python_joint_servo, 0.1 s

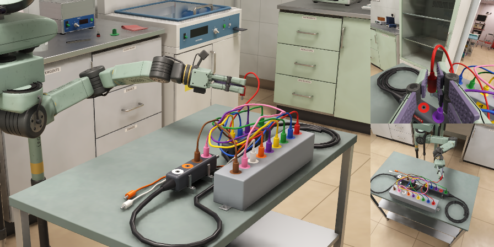R joints -101 94 71 114 141 49 -69, 745 417 1053, 87 46 -15, 48 -86 16, 14. Torso joints 530. Base. Camera 1684 -1161 1576, -55 76 -33, 81 59 1
arm.servo_j([-1.763, 1.633, 1.231, 1.984, 2.461, 0.858, -1.196])
arm.gripper.move(0.014)
torso.move(0.530)
base.move(0.000, 0.000, 0.000)

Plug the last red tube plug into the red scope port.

arm.servo_j([-1.783, 1.552, 1.339, 1.919, 2.528, 0.612, -1.055])
arm.gripper.move(0.000)
torso.move(0.533)
